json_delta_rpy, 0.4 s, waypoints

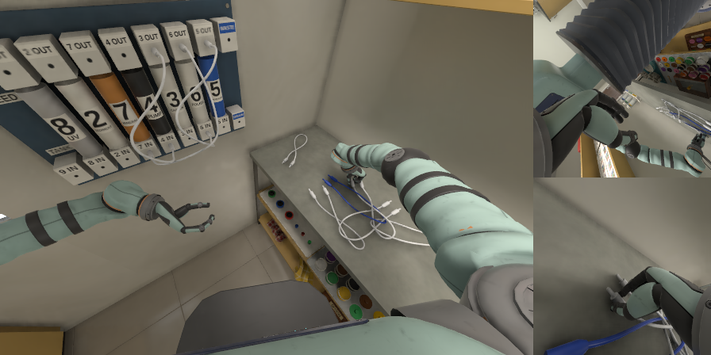R 528 -466 863, -2 -1 -100, -18 -98 1, 0, tips 12 31 104, 14 50 106, 6 37 53. L 338 109 1070, 34 -93 -15, 93 30 20, 25, tips 13 -20 105, 17 -58 106, 3 -58 105. Base. Head -8 48. Camera 84 -10 1490, 64 -9 -76, -14 -99 0

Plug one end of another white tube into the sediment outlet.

{"right": {"position": {"x": -5.6, "y": -0.7, "z": 27.6}, "rotation": {"roll": 0.3, "pitch": 0.2, "yaw": 0.0}, "thumb": {"thumb_x": 3.6, "thumb_y": 24.3, "thumb_z": -11.5}, "index": {"index_x": 5.3, "index_y": -27.8, "index_z": -14.3}, "middle": {"middle_x": 0.0, "middle_y": 0.5, "middle_z": -0.6}}, "left": {"position": {"x": 0.2, "y": -0.5, "z": 0.2}, "rotation": {"roll": 0.0, "pitch": 0.0, "yaw": 0.3}, "grip": 0.32, "thumb": {"thumb_x": 0.2, "thumb_y": 0.0, "thumb_z": 0.0}, "index": {"index_x": 0.0, "index_y": -0.4, "index_z": 0.1}, "middle": {"middle_x": 0.1, "middle_y": 0.4, "middle_z": -0.1}}, "base": {"forward": 0.8, "left": -0.3, "turn_left": 0.0}, "head": {"pan": 0.1, "tilt": -0.1}}
